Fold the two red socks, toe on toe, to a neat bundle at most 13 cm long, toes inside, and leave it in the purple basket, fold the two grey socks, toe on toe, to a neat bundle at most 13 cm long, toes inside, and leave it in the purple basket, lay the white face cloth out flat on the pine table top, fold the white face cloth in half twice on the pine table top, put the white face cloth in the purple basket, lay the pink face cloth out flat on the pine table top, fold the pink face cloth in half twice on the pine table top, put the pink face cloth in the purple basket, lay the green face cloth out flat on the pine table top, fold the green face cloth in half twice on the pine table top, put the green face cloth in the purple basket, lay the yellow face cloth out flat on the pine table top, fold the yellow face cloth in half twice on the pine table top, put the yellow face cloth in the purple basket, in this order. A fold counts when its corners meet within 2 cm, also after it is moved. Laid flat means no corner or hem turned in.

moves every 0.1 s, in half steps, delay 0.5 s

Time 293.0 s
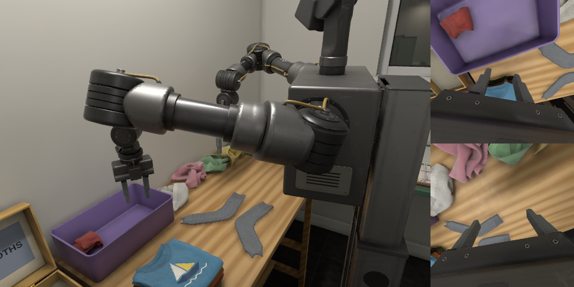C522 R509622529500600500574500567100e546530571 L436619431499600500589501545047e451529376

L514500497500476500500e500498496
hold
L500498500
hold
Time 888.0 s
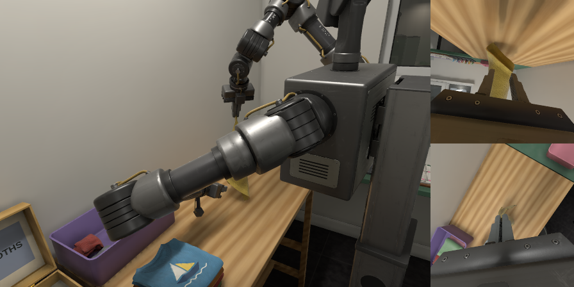C522 R516579510491592539597500522003e562479514 L499638477547547575417494555034e449585368

R500496502498456500500
R502498500498456498500
R502498500498458498500e531504535
R502498502498458500500
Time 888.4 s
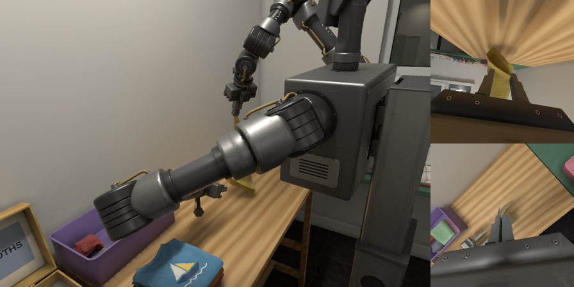C522 R515578511481592534587500549003e567478520 L499638477547547575417494555034e449585368

R502496502498458500500
R502498502500458500500
R500502502500458500500
R500502502500458502500
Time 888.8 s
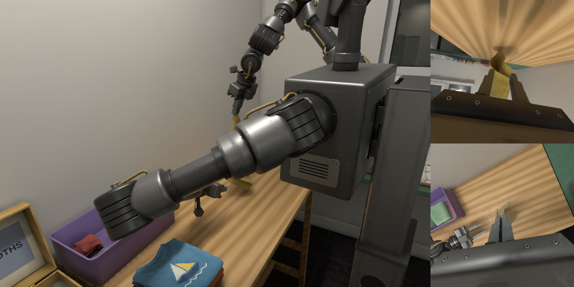C522 R515577511472592526569500572003e573478527 L499638477547547575417494555034e449585368

R500502502500458502500
R500502502500458502500e525516537
R502504502500456500500
R500502500500456500500
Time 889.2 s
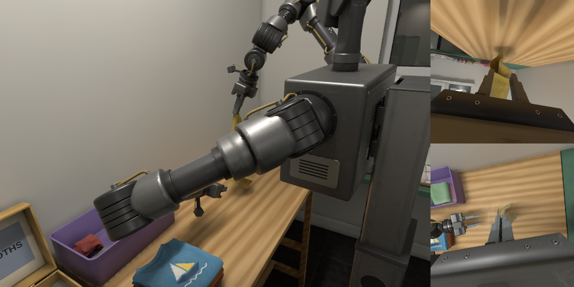C522 R516577512466593517545500589003e579480535 L499638477547547575417494555034e449585368

R500504502500458500500
R500504502500458502500
R502504502498458502500
R502502502498458502500e521520527
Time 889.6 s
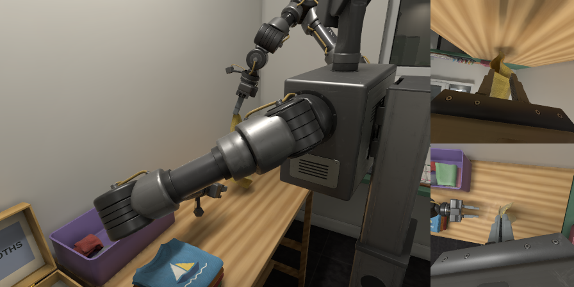C522 R515577512462592507518500598003e583483543 L499638477547547575417494555034e449585368

R502504502500458502500
R500506500500460502500
R500510500500462500500
R500514500498466500500
